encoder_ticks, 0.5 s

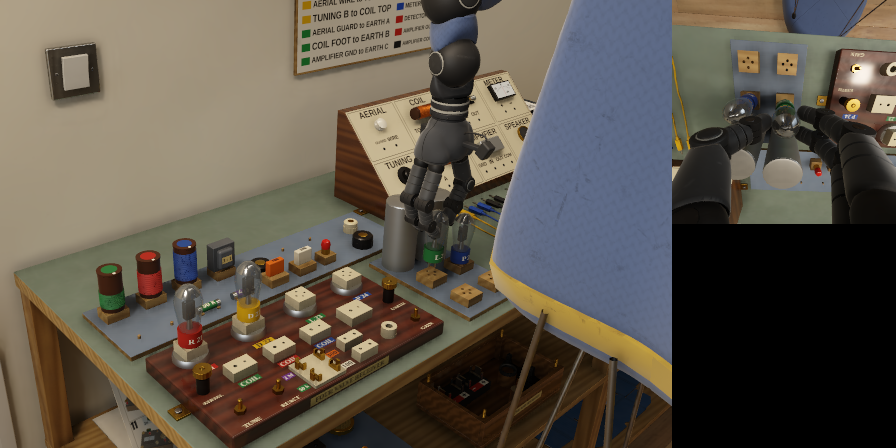R joints 93 47 -118 129 -68 -14 79, 531 -238 129, -1 0 -100, 0 100 0, 31, tips 0 -27 176, 15 26 178, -15 25 177. Torso joints 860. Base. Camera -166 665 670, 65 -62 -44, -68 -73 4
3110,2586,700,3517,1273,1889,2943,31,0,-27,176,15,26,178,-15,25,177,860,0,0,2048

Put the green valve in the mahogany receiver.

3121,2567,714,3522,1259,1907,2970,14,0,5,161,15,-1,168,-15,1,168,860,0,0,2048
